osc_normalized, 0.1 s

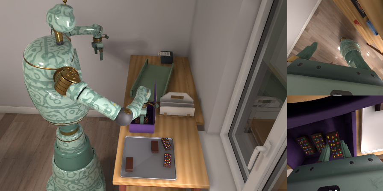R 454 -173 63, -1 0 -100, -34 -94 0, 33. L 303 468 219, 0 0 -100, 17 -98 0, 110. Base. Camera 46 -1289 1129, 28 76 -59, 95 -32 4

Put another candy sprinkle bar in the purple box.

[0.004, -0.002, -0.078, 0.000, 0.000, 0.000, 0.42, 0.000, 0.000, 0.000, 0.000, 0.000, 0.000, -1.00, 0.000, 0.000, 0.000]
